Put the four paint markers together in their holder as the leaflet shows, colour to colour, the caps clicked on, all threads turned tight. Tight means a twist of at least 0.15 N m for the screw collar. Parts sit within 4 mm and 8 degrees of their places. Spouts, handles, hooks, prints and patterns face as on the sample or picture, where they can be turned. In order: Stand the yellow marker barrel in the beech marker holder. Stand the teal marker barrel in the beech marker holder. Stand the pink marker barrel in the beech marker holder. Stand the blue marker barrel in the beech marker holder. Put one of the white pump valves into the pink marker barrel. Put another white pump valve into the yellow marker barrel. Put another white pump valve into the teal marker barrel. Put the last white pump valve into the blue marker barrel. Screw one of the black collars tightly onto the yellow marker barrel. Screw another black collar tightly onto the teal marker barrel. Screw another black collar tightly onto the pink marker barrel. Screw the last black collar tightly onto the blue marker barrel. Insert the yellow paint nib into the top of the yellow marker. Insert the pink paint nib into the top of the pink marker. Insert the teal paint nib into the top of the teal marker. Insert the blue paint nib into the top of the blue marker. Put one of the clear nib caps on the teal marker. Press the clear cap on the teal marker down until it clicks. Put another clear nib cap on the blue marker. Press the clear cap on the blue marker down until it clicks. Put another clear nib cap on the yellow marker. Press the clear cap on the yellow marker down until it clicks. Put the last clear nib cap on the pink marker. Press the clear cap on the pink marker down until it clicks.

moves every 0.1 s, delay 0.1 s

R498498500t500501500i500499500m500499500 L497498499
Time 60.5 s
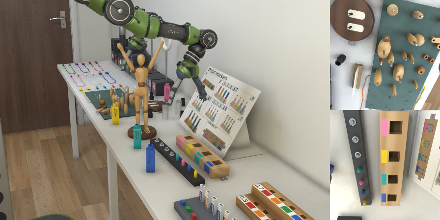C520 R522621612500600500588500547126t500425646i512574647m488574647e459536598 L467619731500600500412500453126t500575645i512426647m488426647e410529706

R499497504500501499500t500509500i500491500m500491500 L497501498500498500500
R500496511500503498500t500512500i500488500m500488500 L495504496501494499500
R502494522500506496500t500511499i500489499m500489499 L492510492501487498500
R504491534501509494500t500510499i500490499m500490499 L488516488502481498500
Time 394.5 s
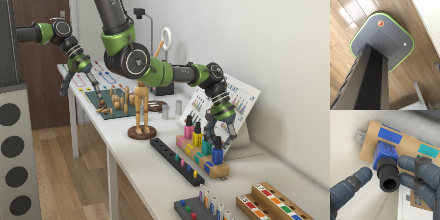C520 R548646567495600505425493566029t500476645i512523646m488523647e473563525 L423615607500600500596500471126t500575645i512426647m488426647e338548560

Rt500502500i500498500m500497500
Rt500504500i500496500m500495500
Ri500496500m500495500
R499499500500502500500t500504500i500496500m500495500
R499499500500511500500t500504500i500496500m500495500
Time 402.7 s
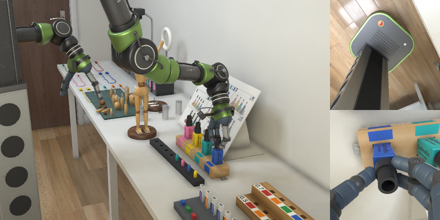C520 R548646567498600507473492596016t500482645i512516646m488516646e480560530 L423615607500600500596500471126t500575645i512426647m488426647e337548560

R498499499500572501500t500512495i500490496m500491496
R498499499500572501500
R498499500500572500500t500510496m500492497
R498498500500573501500t500508497i500492497m500493498
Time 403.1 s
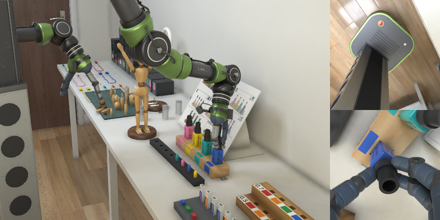C520 R547647567504600507550492586015t500483644i512516646m488515646e489556533 L423615607500600500596500471126t500575645i512426647m488426647e337548560

R498499500500573501500t500507498i500493497m500494498
R499499500500573501500
R499499501500573501500i500493498
R499499501500573501500
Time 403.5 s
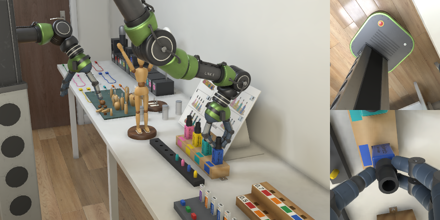C520 R547647567507600501599492513016t500482644i512516646m488515646e491556530 L423615607500600500596500471126t500575645i512426647m488426647e337548560

R499499501500573500500
R499499500500573500500
R499499500501573500500
R499499500501573500500t500508497i500492497
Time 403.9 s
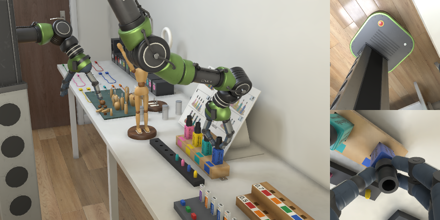C520 R547647568506600495583492445016t500482644i512516646m488515646e486559525 L423615606500600500596500471126t500575645i512426647m488426647e337548560

R500499501501572500500t500510497i500491497m500492498
R500499500501572500500t500508497i500492497m500494498
R500499500501572499500t500507498i500493497
R500499500501571499500t500508497i500492497
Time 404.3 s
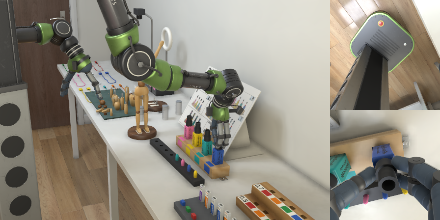C520 R548647568501600492518492402016t500483644i512516646m488515646e476563520 L423615606500600500596500471126t500575645i512426647m488426647e338548560

R500499500501568499500t500509497m500493498
R501499500501560499500t500508497
R500499501501549499500t500507498i500493498m500494498
R501499501501533499500
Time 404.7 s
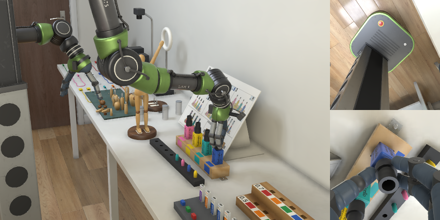C520 R548647567495600494445492417016t500483644i512516646m488515646e468565517 L423615607500600500596500471126t500575645i512426647m488426647e338548560

hold
hold
hold
hold
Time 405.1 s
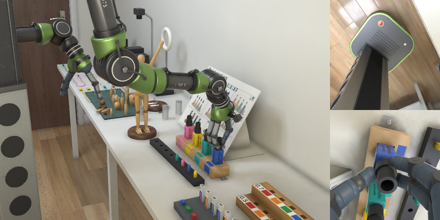C520 R548647568494600496424493436016t500482645i512516646m488515646e466566517 L423615607500600500596500471126t500575645i512426647m488426647e338548560

hold
Rt500505499i500496499m500497499
Rt500501500i500499500m500499500
Rt500499500i500501500m500501500
R499499500500498500500t500498500i500503500m500503500
R499499500500488500500t500496500i500504500m500504500
R499499500500476500500
R498500500500459500500t500499500
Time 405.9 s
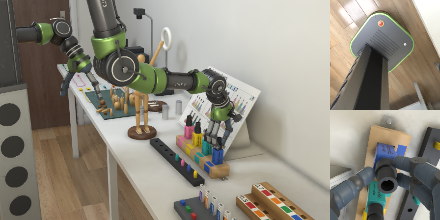C520 R548647568495600495426493433022t500479645i512519647m488518646e466566517 L423615607500600500596500471126t500575645i512426647m488426647e338548560

R498500499500446500500
R498500500500436500500
R499499501501429500500t500499500i500502500m500502500
R499499501501425500500
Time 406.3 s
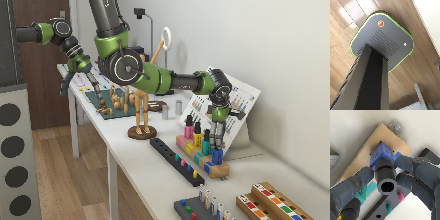C520 R547647567497600492469492405025t500478645i512521647m488520646e470565517 L423615607500600500596500471126t500575645i512426647m488426647e338548560

R499498501501423500500t500498500m500502500
R499498500501423500500
R498498500501423501500m500501500
R498499499500423501500
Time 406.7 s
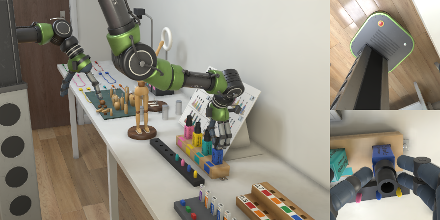C520 R547647568505600494558492419029t500476645i512522647m488522646e483561523 L423615607500600500596500471126t500575645i512426647m488426647e338548560

R498499499500423501500
R498499498500423501500
R498498498500424501500
R498498498499424501500
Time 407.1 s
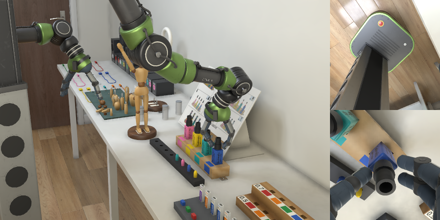C520 R547647567508600499598492481029t500476645i512522647m488523646e489557528 L423615607500600500596500471126t500575645i512426647m488426647e337548560

R499498498499424501500
R499499499499423501500
R500499499499423500500
R500499499499423500500
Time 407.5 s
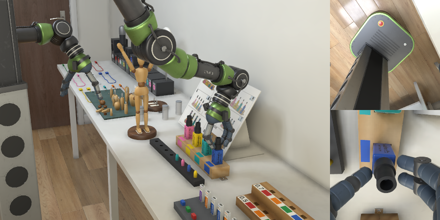C520 R547647567505600506572492569029t500476645i512522647m488523646e490555533 L423615607500600500596500471126t500575645i512426647m488426647e337548560

R500499499499423500500
R500499499499423500500
R500499499499423500500
R500499499499423500500
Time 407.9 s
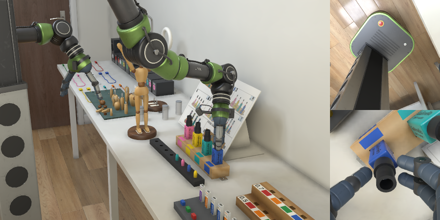C520 R548647567500600508505492600029t500476645i512522647m488523646e484558532 L423615607500600500596500471126t500575645i512426647m488426647e337548560

R500499499499424499500
R500499499500424499500
R500499500500424499500
R500499500500432499500
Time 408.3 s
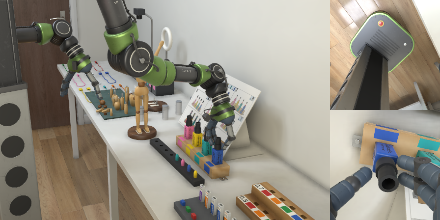C520 R548647567494600505428492569029t500476645i512522647m488523646e474563526 L423615607500600500596500471126t500575645i512426647m488426647e338548560

R500499500500444499500
R501499500500462499500
hold
hold
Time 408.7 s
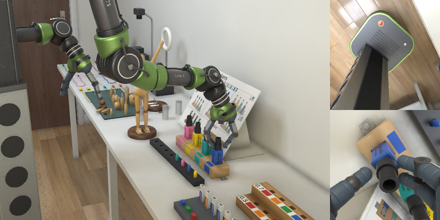C520 R548646567492600500401493510029t500476645i512522647m488523646e468565520 L423615606500600500596500471126t500575645i512426647m488426647e338548560

hold
hold
R499500499501500500500
hold
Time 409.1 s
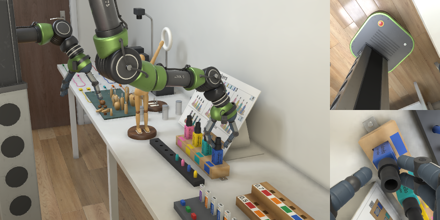C520 R548647568493600500400493502029t500476645i512522647m488523646e468565519 L423615607500600500596500471126t500575645i512426647m488426647e338548560

hold
hold
Rt500504500i500494500m500495500
hold
Rt500504500i500494500
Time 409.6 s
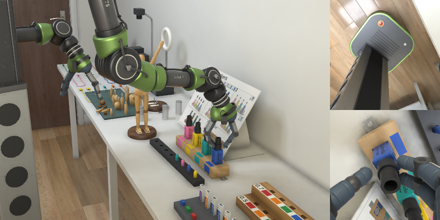C520 R548647567493600500400493502028t500477645i512521647m488522646e467565519 L423615607500600500596500471126t500575645i512426647m488426647e338548560

Rt500504500i500495499m500495500
Rt500504500
R499499500500502500500t500504499i500496499m500497499
R499499499500511500500t500514494i500488496m500490496
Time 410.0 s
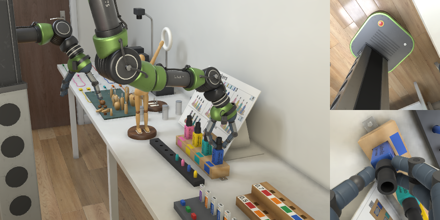C520 R548647567493600500400493502019t500481646i512516647m488517647e467565519 L423615607500600500596500471126t500575645i512426647m488426647e338548560

R499499499500524500500t500522489i500481492m500483492
R499499499500542500500i500483493m500484493
R499499499500557500500t500519491i500483493m500483493
R499499499499567500500t500513495i500487495m500487495
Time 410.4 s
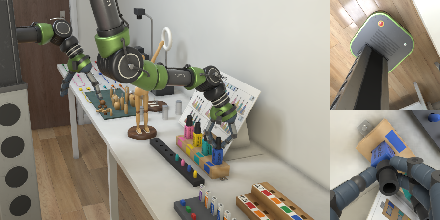C520 R548647567493600503405492531014t500484644i512514646m488516646e469565521 L423615606500600500596500471126t500575645i512426647m488426647e338548560

R499499498499571499500t500515494i500486495m500486495
R499499499499572499500t500518493i500484494m500484494
R499499499499573500500t500520491i500482493m500482493
R498499499499573500500
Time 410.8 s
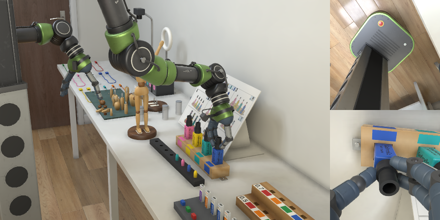C520 R548647567497600507454492589015t500483644i512514646m488516646e476562527 L423615607500600500596500471126t500575645i512426647m488426647e337548560

R498499499500573501500i500483493m500483493
R498499499500573501500t500519492i500484493
R498498499500573501500
R498498500500573501500
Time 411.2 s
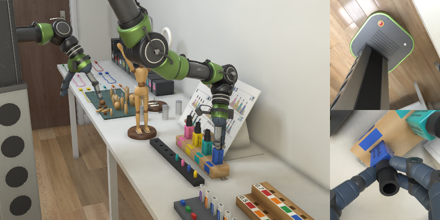C520 R548647567503600507533492594014t500483644i512514646m488516646e486557533 L423615607500600500596500471126t500575645i512426647m488426647e338548560

R498499500500573501500
R498499501500573501500
R498499501501573501500
R499499501501573500500t500518492m500484493
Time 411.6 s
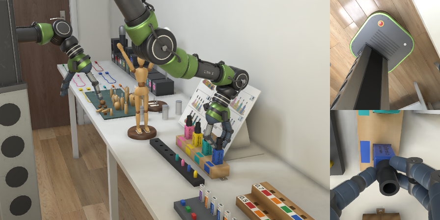C520 R547647567507600502591493541014t500483644i512514646m488516646e492554533 L423615607500600500596500471126t500575645i512426647m488426647e337548560

R499499501501573500500
R499499501501573500500
R499499500501573501500t500512496i500489496m500488496
R499499500501573501500
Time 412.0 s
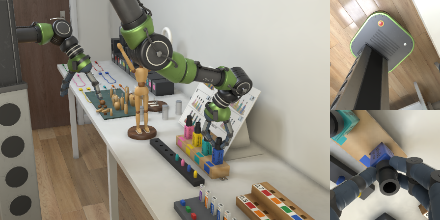C520 R547647568507600496588492453015t500483644i512514646m488516646e487558526 L423615606500600500596500471126t500575645i512426647m488426647e337548560

R500499500501573500500
R500499500500573500500t500515494i500488495m500487495
R500499500500571500500t500516493i500487494m500486494
R499499500501562500500t500518492i500486494m500484493
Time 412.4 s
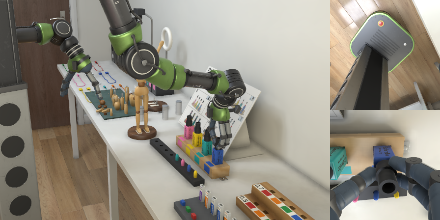C520 R548647568502600493536492407015t500483644i512513646m488516646e480562521 L423615607500600500596500471126t500575645i512426647m488426647e338548560

R499499500501549499500i500488495
R499499500501531499500
Ri500491496m500481492
hold
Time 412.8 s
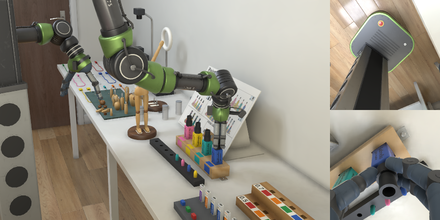C520 R548647568499600493484493402012t500484644i512509645m488518646e472564518 L423615606500600500596500471126t500575645i512426647m488426647e338548560

hold
Rt500516493i500494497
hold
Rt500508497i500497499m500489497
Rt500500501i500499500m500499500
Rt500499500i500501500m500501500
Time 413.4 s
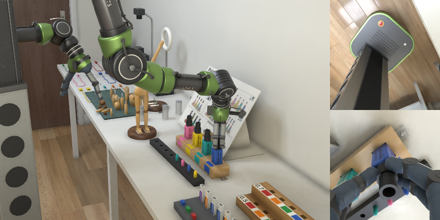C520 R548647568499600493483493402013t500484644i512509645m488519647e472564518 L423615606500600500596500471126t500575645i512426647m488426647e338548560

Rt500498500i500503500m500502500
Rt500497499i500504499m500503499
Rt500491500i500514500m500508499
Rt500491501i500516501m500507500
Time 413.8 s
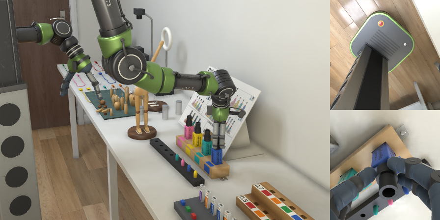C520 R548647568499600493483493402020t500480644i512512645m488522646e472564518 L423615607500600500596500471126t500575645i512426647m488426647e338548560

Rt500494501i500512501m500504500
Ri500506501
Ri500502501
hold
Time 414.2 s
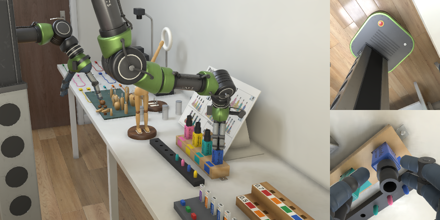C520 R548647568499600493483493402037t500473645i512527646m488527646e472564518 L423615607500600500596500471126t500575645i512426647m488426647e338548560

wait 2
Rt500506500i500493500m500493500
Rt500511500i500488500m500489500
Rt500511500i500489500m500489500
Rt500506499i500495499m500495499
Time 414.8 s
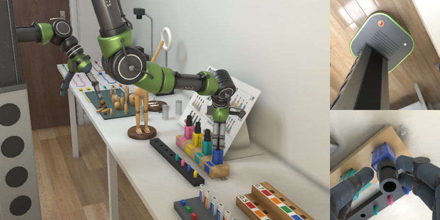C520 R548647568499600493483493402022t500480645i512519647m488520647e472564518 L423615607500600500596500471126t500575645i512426647m488426647e338548560

Rt500514494i500489496m500488496
R499500500500502500500t500523488i500482492m500481492
R499500500500508500500
R499501500500516500500t500521490i500482493m500480492
